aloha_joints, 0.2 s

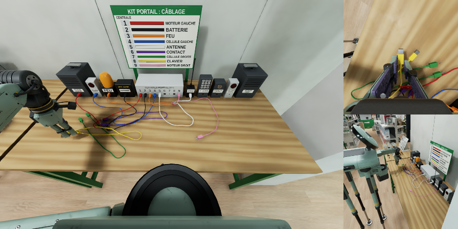R joints -106 107 89 96 -102 -91 -110, 501 458 66, -4 8 -100, 86 51 0, 14. Torso joints 581. Base. Head 0 50. Camera 233 0 505, 64 0 -77, 0 -100 0
[-1.854, 1.873, 1.557, 1.672, -1.786, -1.582, -1.920, 0.11, 0.581, 0.000, 0.000, 0.000, 0.001, 0.878]

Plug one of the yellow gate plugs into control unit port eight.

[-1.843, 1.909, 1.487, 1.726, -1.837, -1.618, -1.818, 0.00, 0.581, 0.000, 0.000, 0.000, 0.001, 0.878]
